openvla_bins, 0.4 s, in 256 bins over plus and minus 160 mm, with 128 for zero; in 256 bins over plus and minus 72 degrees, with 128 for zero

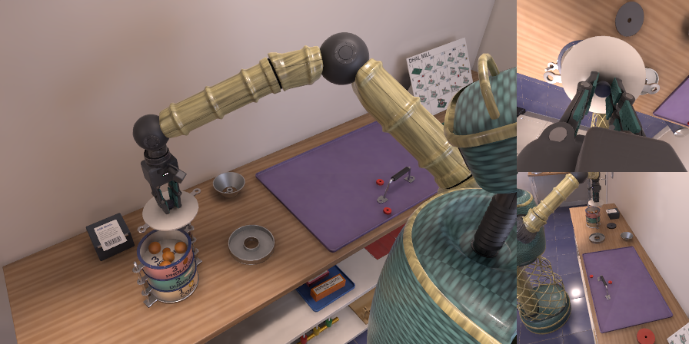R -248 81 1127, 4 77 64, 79 -42 45, 25. Base. Camera 1087, -3 -76 -65

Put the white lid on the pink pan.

99 167 130 128 126 126 1 128 128 128
